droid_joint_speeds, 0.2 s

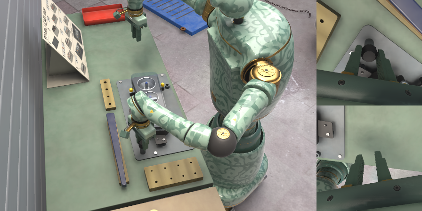R joints 115 60 -85 115 -122 127 -10, 453 -278 172, 0 0 -100, 37 -93 0, 22. L joints 98 46 -85 96 124 -113 -69, 541 242 62, 0 0 -100, 39 -92 0, 29. Torso joints 238. Base. Camera 677 1020 1083, -17 -67 -72, -97 24 0

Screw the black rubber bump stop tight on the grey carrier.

[0.00, 0.00, 0.00, 0.00, 0.00, 0.00, 0.00, 0.80, -0.26, -0.03, 0.36, 0.00, -0.01, -0.29, -1.88, 0.80, 0.000, 0.000, 0.000, 0.00]
